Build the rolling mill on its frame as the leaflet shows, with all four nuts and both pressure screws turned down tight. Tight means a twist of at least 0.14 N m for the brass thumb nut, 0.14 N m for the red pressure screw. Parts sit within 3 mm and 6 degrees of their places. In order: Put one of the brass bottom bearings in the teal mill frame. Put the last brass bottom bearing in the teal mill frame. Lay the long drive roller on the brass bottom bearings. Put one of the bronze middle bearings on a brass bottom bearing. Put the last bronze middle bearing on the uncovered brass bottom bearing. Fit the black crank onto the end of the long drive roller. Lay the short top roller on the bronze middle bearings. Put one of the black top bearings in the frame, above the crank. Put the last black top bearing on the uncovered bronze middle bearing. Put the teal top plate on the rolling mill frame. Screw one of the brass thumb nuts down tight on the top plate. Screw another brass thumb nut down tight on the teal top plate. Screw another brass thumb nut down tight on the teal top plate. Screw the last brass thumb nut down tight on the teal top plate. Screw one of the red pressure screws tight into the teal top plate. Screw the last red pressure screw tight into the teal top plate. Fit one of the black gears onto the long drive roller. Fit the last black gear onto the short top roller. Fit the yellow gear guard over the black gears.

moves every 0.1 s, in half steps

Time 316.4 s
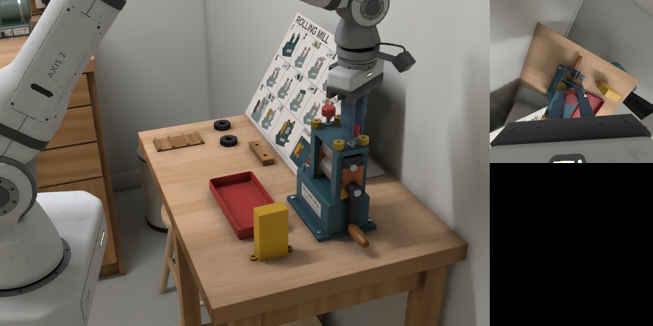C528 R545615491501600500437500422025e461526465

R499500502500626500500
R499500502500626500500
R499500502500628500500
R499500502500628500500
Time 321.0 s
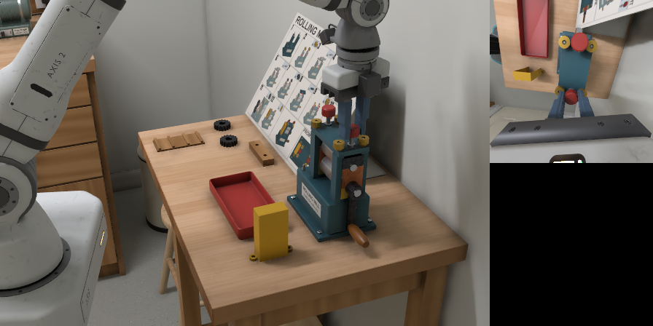C528 R545615491501600500591499542024e461526465

R500500500500628500500
R500500500500628500500
R500500500500628500500
R500500500500628500500
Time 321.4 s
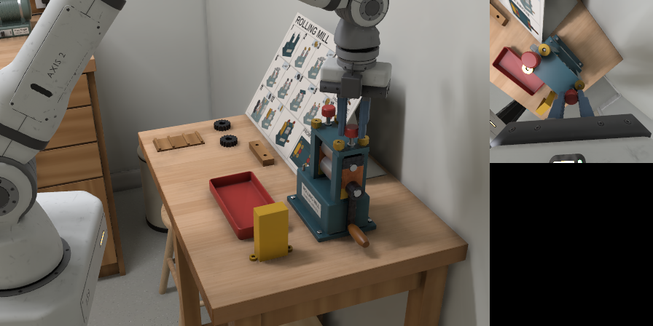C528 R545615491501600500590499456024e461526465

R500500500500628500500
R500500500500628500500
R500500500500628500500
R500500500500628500500
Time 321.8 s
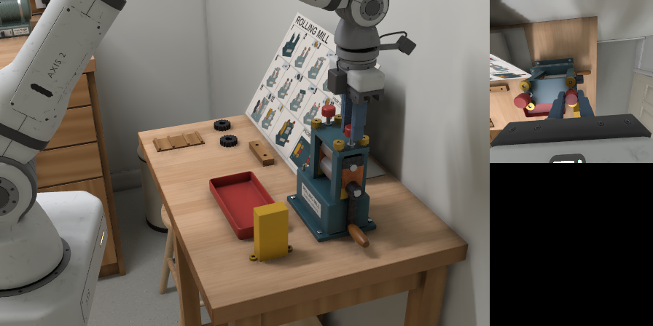C528 R545615491501600500521500402024e461526465

R500500500500628500500
R500500500501628498500
R500500500501628498500
R500500500500628500500
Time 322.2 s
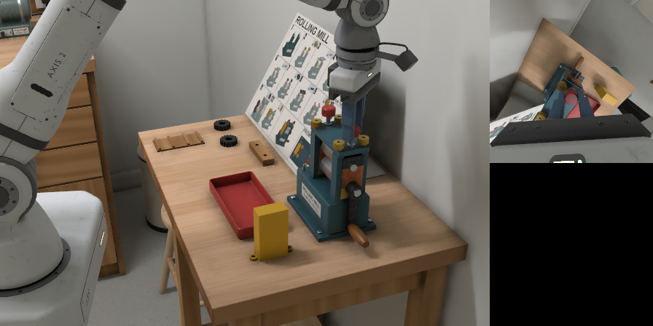C528 R545615491501600500437500422024e461526465

R500500500500628500500
R500500500500628500500
R500500500500628500500
R500500500500628500500
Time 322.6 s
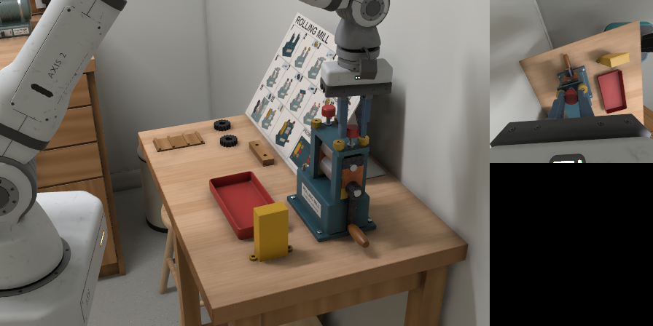C528 R545615491500600500400500500024e462527465

R500500500500628500500
R500500500500628500500
R500500500500610500510
R500500500500528500508
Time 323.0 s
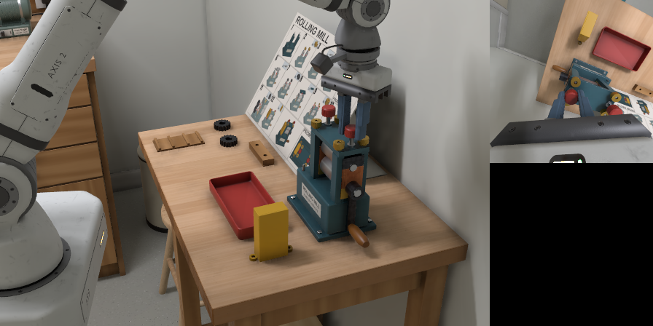C528 R545616491500600500429500570024e462527465

R500500500500438500500
R500500500500384500500
R499500502500372500500
R500500500500372500500
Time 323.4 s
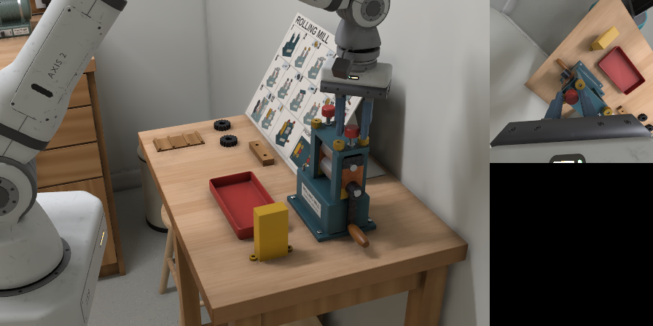C528 R545616491500600500403500525032e462527465

R500500500500372500500
R498500499500372500500
R498500499500374500500
R500498500500374500500
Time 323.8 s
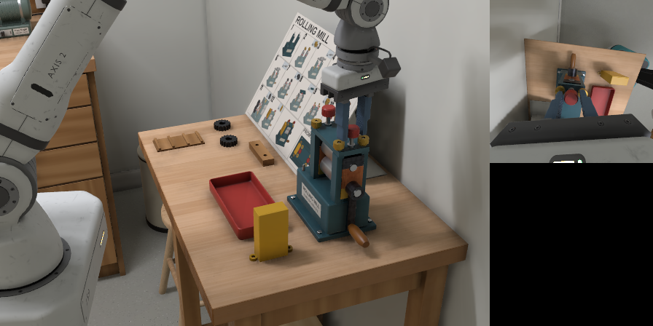C528 R545616491501600500414500449032e461526465

R500498500500372500500
R500500500500372500500
R500500500500372500500
R500500500500372500500
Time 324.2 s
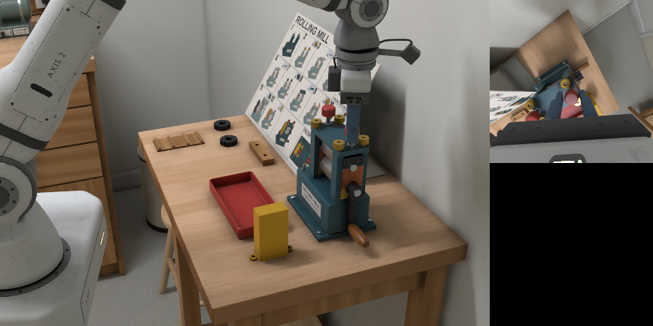C528 R545616491501600500485500401032e461526465

R500498500500372500500
R500498500500374500500
R500498500500374500500
R500500500500372500500
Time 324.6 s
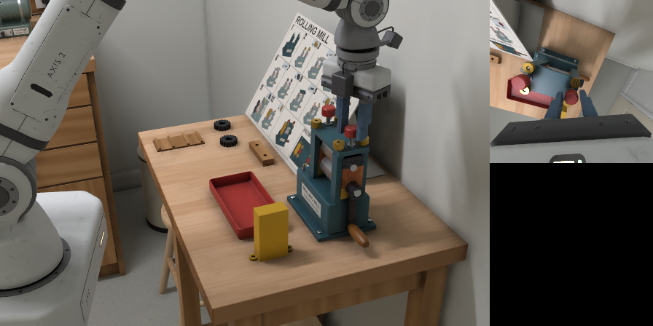C528 R545615491501600500567500426032e461526465

R500500500498372499500
R500500500498372499500
R499500502500372500500
R500500500500372500500
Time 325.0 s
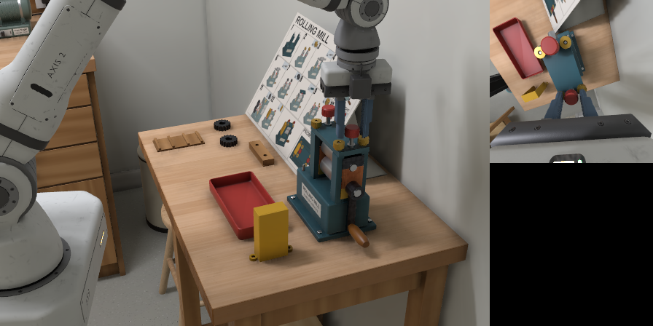C528 R545616492501600500598499518032e461526465

R500500500500374500500
R498500499500374500500
R500500500500372500468
R500500500500372500500
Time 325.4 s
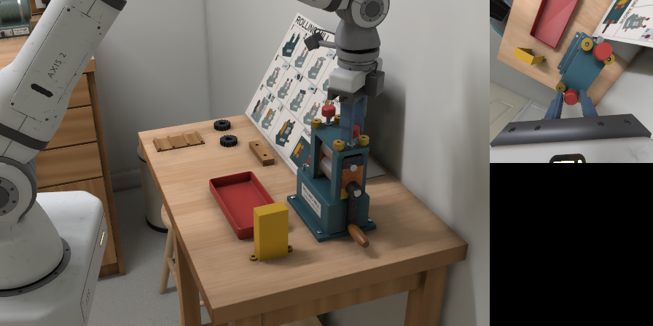C528 R545616491501600500548499588031e462526465

R500498500500388500500
R499498502500472500500
R499498502500564500500
R499500502500616500500
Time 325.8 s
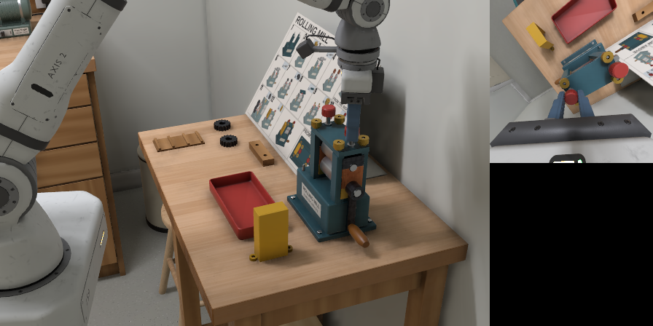C528 R545616491500600500516500599024e462526465

R499500502500626500500
R499500502500628500500
R499498502500628500500
R500498500500628500500
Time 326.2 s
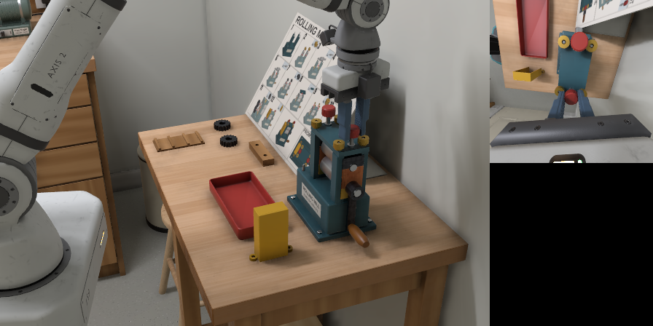C528 R545616491501600500586499551024e461526465

R500498500500628500500
R500498500500628500500
R500498500500628500500
R500498500500628500500
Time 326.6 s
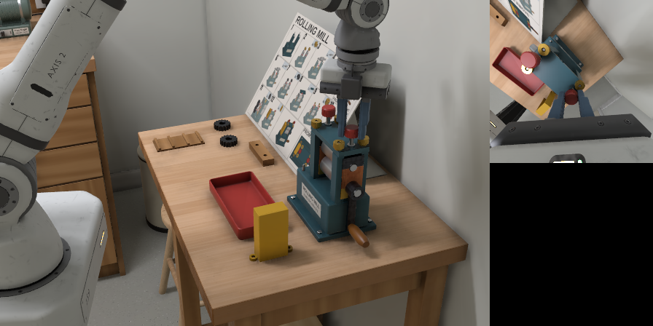C528 R545616491501600500589499455024e461526465

R500498500500628500500
R500498500500628500500
R500498500500628500500
R500498500500628500500
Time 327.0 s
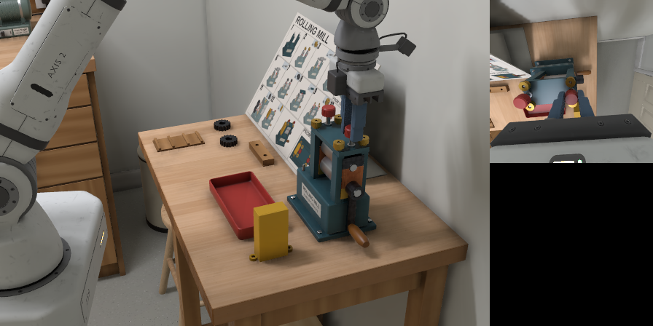C528 R545616491501600500521500402024e461526465

R500498500500628500500
R500498500500628500500
R500498500500628500500
R500498500500626500500
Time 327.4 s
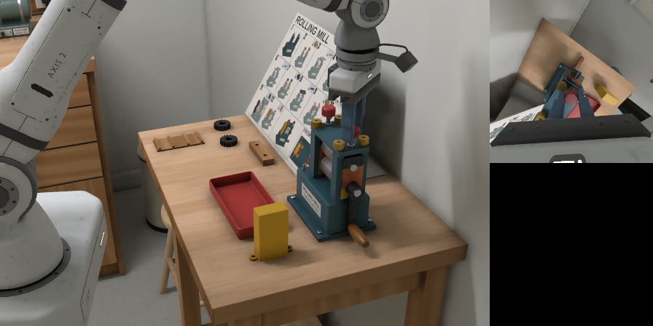C528 R545616491501600500437500423024e462526465

R500498500500626500500
R500498500500628500500
R500500500500456500500
hold
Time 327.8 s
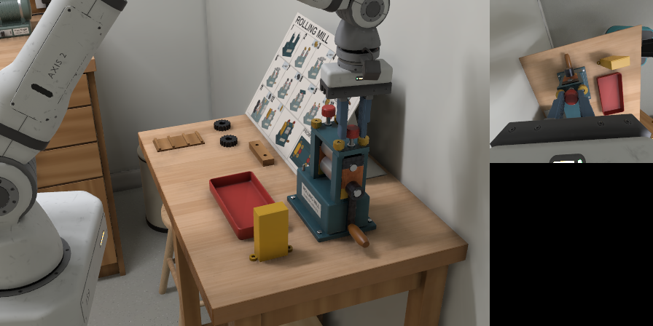C528 R545616491500600500404500474025e462527465

hold
hold
hold
R500500500500520500500
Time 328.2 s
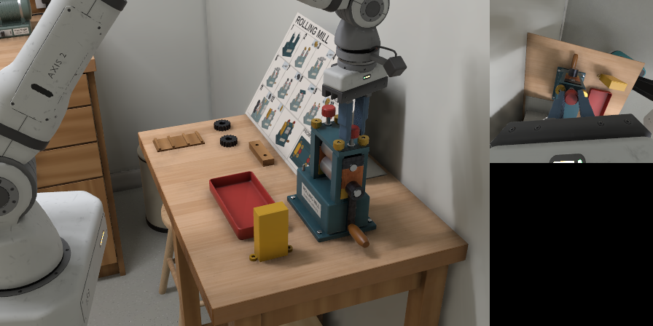C528 R545616491500600500420500440025e462527465

R500500500500542500500
R500500500500552500500
R500500500500548500500
R500500500500536500500
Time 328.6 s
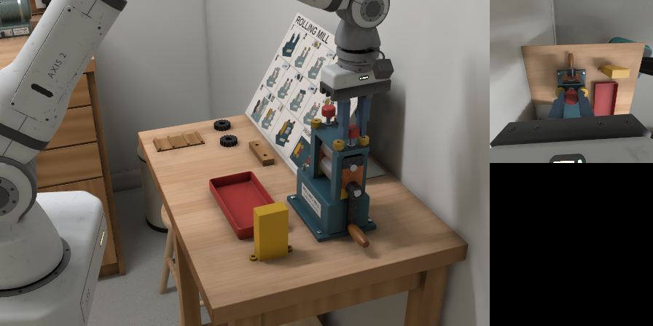C528 R545616491500600500406500466025e462527465

R500500500500526500500
hold
hold
hold
R500500500500502500510
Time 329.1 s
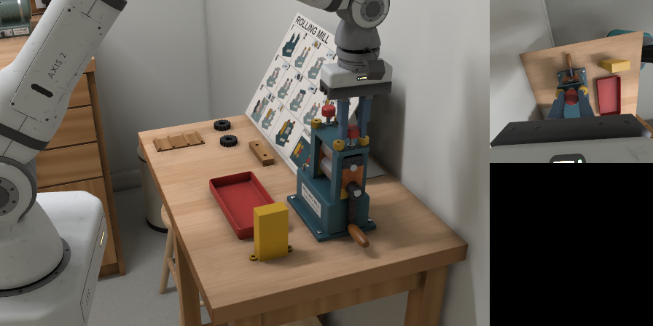C528 R545616491500600500403500477025e462527465

hold
hold
hold
hold
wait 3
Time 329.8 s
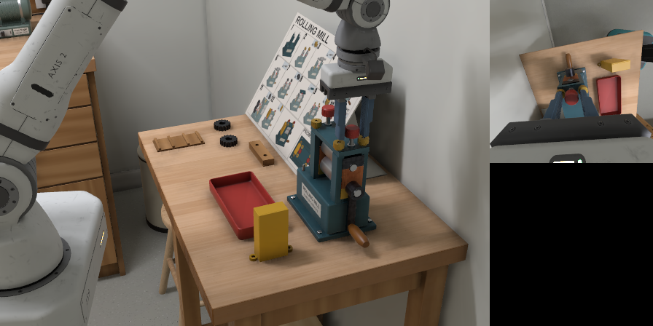C528 R545616491500600500403500477035e462527465

R500484500
R499468502
R494452508
R485448519500498497504
